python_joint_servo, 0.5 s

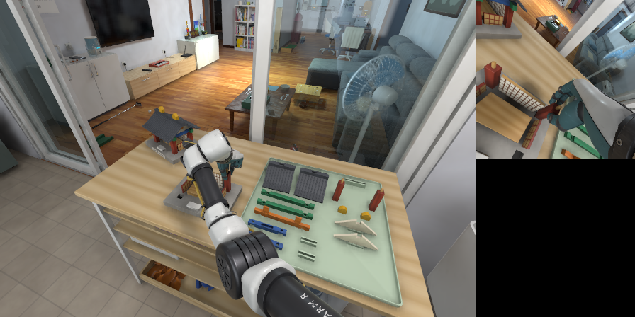R joints 54 -14 51 -36 -76 43, 686 -157 104, 0 -2 -100, 82 -57 1, 16, tips 15 30 124, 24 62 125, 6 60 126, -10 43 56, -22 42 51. Torso joints 354. Base. Camera 94 -26 630, 77 -22 -60, -27 -96 1
arm.servo_j([0.938, -0.247, 0.891, -0.622, -1.333, 0.759])
arm.gripper.move(0.016)
arm.move_thumb(0.015, 0.030, 0.124)
arm.move_index(0.024, 0.062, 0.125)
arm.move_middle(0.006, 0.060, 0.126)
arm.move_ring(-0.010, 0.043, 0.056)
arm.move_little(-0.022, 0.042, 0.051)
torso.move(0.354)
base.move(0.000, 0.000, 0.000)

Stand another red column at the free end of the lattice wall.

arm.servo_j([0.924, -0.245, 0.869, -0.627, -1.303, 0.778])
arm.gripper.move(0.001)
arm.move_thumb(0.016, 0.041, 0.122)
arm.move_index(0.022, 0.056, 0.123)
arm.move_middle(0.006, 0.054, 0.123)
